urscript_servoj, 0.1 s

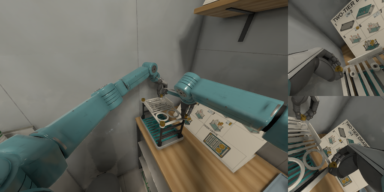R joints 112 -11 -93 57 64 -85 82, 620 87 186, 0 1 -100, 97 -23 0, 20, tips 16 28 124, 25 63 126, 7 64 125. L joints 98 26 -59 42 68 -68 -6, 747 280 187, 0 0 -100, -96 29 0, 20, tips 15 -28 125, 24 -63 126, 6 -64 126. Torso joints 210. Base. Head 34 29. Camera 186 51 509, 73 48 -49, 55 -83 0
servoj([1.9518, -0.1992, -1.6268, 0.9871, 1.1154, -1.4825, 1.4382]) # right
rq_move(201) # right
set_thumb([0.016, 0.028, 0.124]) # right
set_index([0.025, 0.063, 0.126]) # right
set_middle([0.007, 0.064, 0.125]) # right
servoj([1.7088, 0.4557, -1.0322, 0.7339, 1.1935, -1.1955, -0.0961]) # left
rq_move(201) # left
set_thumb([0.015, -0.028, 0.125]) # left
set_index([0.024, -0.063, 0.126]) # left
set_middle([0.006, -0.064, 0.126]) # left
set_torso([0.210])
set_base([0.000, 0.000, 0.0000])
set_head([0.5882, 0.5112])

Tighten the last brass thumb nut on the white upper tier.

servoj([1.9490, -0.1515, -1.6122, 1.0496, 1.1146, -1.4313, 1.3551]) # right
rq_move(192) # right
set_thumb([0.015, 0.026, 0.124]) # right
set_index([0.025, 0.064, 0.126]) # right
set_middle([0.007, 0.067, 0.125]) # right
servoj([1.7064, 0.4698, -1.0561, 0.7975, 1.1272, -1.2025, 0.0673]) # left
rq_move(191) # left
set_thumb([0.015, -0.027, 0.125]) # left
set_index([0.024, -0.066, 0.126]) # left
set_middle([0.006, -0.065, 0.126]) # left
set_base([0.000, 0.000, -0.0002])
